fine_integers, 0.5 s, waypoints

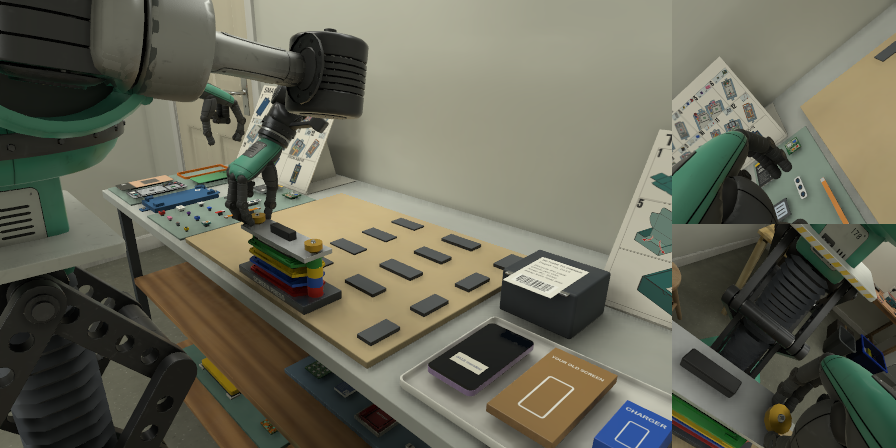R 351 58 122, 0 2 -100, -100 0 0, 25, tips 15 25 125, 23 65 126, 6 65 125, -10 40 66, -21 39 60. L 455 356 210, -1 -1 -100, -100 1 1, 50, tips 15 -14 124, 23 -79 125, 6 -79 125, -10 -41 66, -22 -39 60. Base. Camera -77 -699 437, 59 72 -37, 77 -64 -3
35144,5786,12220,-22131,22170,231,2505,1503,2525,12481,2346,6510,12601,639,6549,12527,-978,4020,6620,-2101,3871,5963,45528,35646,20967,22009,-22285,-22,4997,1534,-1408,12430,2322,-7879,12532,618,-7930,12529,-996,-4067,6575,-2173,-3878,5965,0,0,0

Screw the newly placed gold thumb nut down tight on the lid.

35092,5830,12073,-20117,24027,247,566,1742,4930,11651,2227,5055,12141,542,5391,12064,-978,4020,6320,-2051,3921,5713,45540,35629,20966,22009,-22287,-24,4986,1541,-1417,12432,2319,-7885,12530,613,-7901,12522,-1000,-4091,6624,-2150,-3870,5962,-11,-20,0
